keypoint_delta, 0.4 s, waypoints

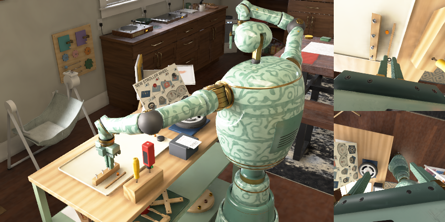R 405 600 1862, 0 100 0, 98 0 -21, 110. L -288 938 1238, -1 100 -1, 80 1 -60, 11. Base. Camera 1050, -1 47 88, 100 3 0

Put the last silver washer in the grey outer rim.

R500500500 L593498616495499500506500499 B500500500
